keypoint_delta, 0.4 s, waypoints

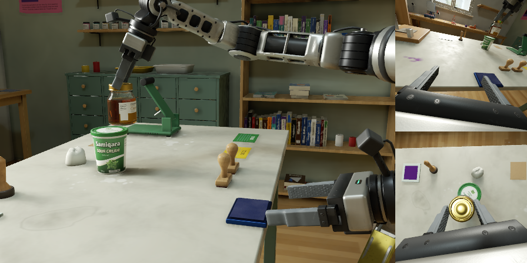R -190 89 973, -43 90 0, 1 0 100, 58. L 132 234 556, -86 25 45, 47 0 88, 100. Camera 325, 0 21 98, 100 1 0

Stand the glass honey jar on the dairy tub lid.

R462506528498499511498499491 L500500500
